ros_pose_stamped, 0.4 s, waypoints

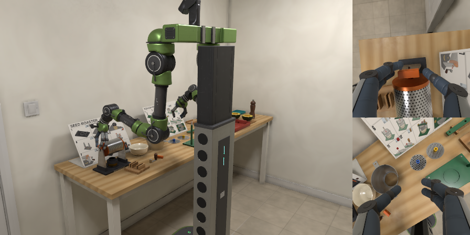R 400 -317 1048, 40 -11 -91, -49 -87 -11, 41, tips 0 -30 145, 12 29 147, -12 29 147. L 495 330 971, -4 30 -95, 98 -17 -10, 48, tips 0 32 144, 12 -24 145, -12 -42 148. Base. Camera -905 1316 1560, 61 -75 -24, -78 -63 0
right_pose: {position: {x: 0.3999, y: -0.3175, z: 1.0479}, orientation: {x: 0.942, y: -0.258, z: 0.213, w: 0.003}}
right_gripper: {position: 0.0414}
right_thumb: {thumb_x: 0.0000, thumb_y: -0.0297, thumb_z: 0.1453}
right_index: {index_x: 0.0115, index_y: 0.0290, index_z: 0.1468}
right_middle: {middle_x: -0.0115, middle_y: 0.0285, middle_z: 0.1468}
left_pose: {position: {x: 0.4945, y: 0.3298, z: 0.9708}, orientation: {x: -0.761, y: -0.630, z: -0.081, w: 0.130}}
left_gripper: {position: 0.0483}
left_thumb: {thumb_x: 0.0000, thumb_y: 0.0322, thumb_z: 0.1443}
left_index: {index_x: 0.0115, index_y: -0.0240, index_z: 0.1446}
left_middle: {middle_x: -0.0115, middle_y: -0.0423, middle_z: 0.1476}
base: {forward: 0.0000, left: 0.0000, turn_left: 0.000}

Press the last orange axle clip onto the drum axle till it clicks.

right_pose: {position: {x: 0.3998, y: -0.3177, z: 1.0479}, orientation: {x: 0.942, y: -0.258, z: 0.214, w: 0.002}}
right_gripper: {position: 0.0418}
right_thumb: {thumb_x: 0.0000, thumb_y: -0.0300, thumb_z: 0.1453}
right_index: {index_x: 0.0115, index_y: 0.0293, index_z: 0.1469}
right_middle: {middle_x: -0.0115, middle_y: 0.0289, middle_z: 0.1468}
left_pose: {position: {x: 0.4945, y: 0.3298, z: 0.9709}, orientation: {x: -0.761, y: -0.630, z: -0.082, w: 0.130}}
left_gripper: {position: 0.0534}
left_thumb: {thumb_x: 0.0000, thumb_y: 0.0360, thumb_z: 0.1453}
left_index: {index_x: 0.0115, index_y: -0.0340, index_z: 0.1463}
left_middle: {middle_x: -0.0115, middle_y: -0.0352, middle_z: 0.1471}
base: {forward: 0.0000, left: 0.0001, turn_left: 0.000}
